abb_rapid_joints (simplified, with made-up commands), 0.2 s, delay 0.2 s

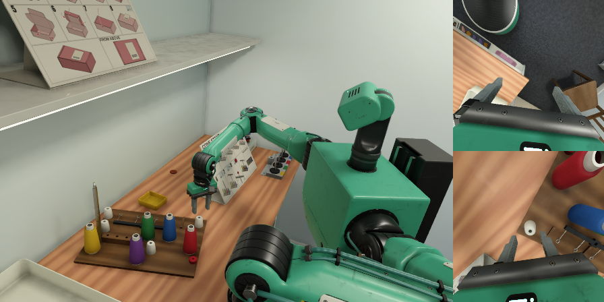R joints 91 63 -103 119 -96 79 -63, 488 -303 96, 0 0 -100, 87 50 0, 50. L joints 3 116 11 109 119 -94 22, 433 488 385, 0 0 -100, 0 100 0, 110. Torso joints 578. Base. Camera 515 779 881, -9 -90 -43, -99 6 8
T_ROB_R: MoveAbsJ [91.3,62.9,-103.5,119.3,-95.7,78.8,-63.2], v10, fine, tool0;
T_ROB_R: g_MoveTo 49.6;
T_ROB_L: MoveAbsJ [2.9,116.1,11.2,108.6,119.3,-94.0,21.6], v10, fine, tool0;
T_ROB_L: g_MoveTo 110.0;
Set_torso [578.1];
Set_base [0.0,0.0,0.0];

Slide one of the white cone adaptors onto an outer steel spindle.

T_ROB_R: MoveAbsJ [90.2,62.8,-103.8,119.0,-96.8,77.7,-63.1], v30, fine, tool0;
Set_base [0.0,-0.1,0.0];
